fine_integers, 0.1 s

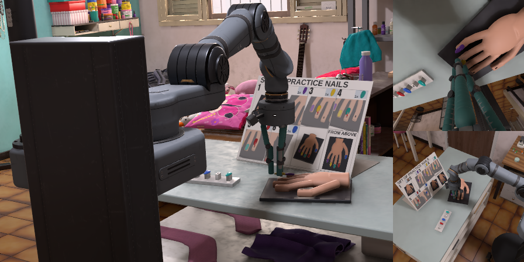R 679 47 55, -2 3 -100, 36 -93 -3, 17. Base. Camera -831 -757 577, 79 56 -23, 57 -82 -7
67925,4727,5504,-30602,-5637,188,1678,0,0,0

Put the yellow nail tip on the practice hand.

67939,4714,5081,-30599,-5618,150,1314,-2,5,-1
